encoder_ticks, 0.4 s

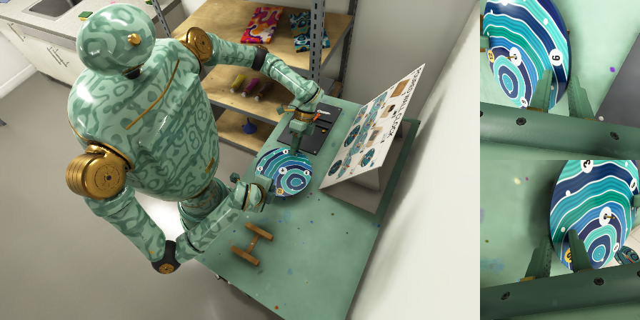R joints 22 18 -43 116 75 -101 96, 358 6 61, 9 56 -82, 14 81 57, 24. L joints 30 49 -39 106 113 -93 53, 388 187 62, -10 -57 -82, 14 80 -58, 22. Torso joints 396. Base. Camera 571 -381 903, -35 46 -82, 91 38 -18
2304,2251,1559,3369,2903,898,3142,24,2394,2601,1601,3254,3328,988,2656,22,396,0,0,2048

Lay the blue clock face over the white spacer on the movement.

2297,2251,1558,3360,2895,911,3128,21,2387,2595,1600,3249,3314,997,2651,19,396,0,0,2048
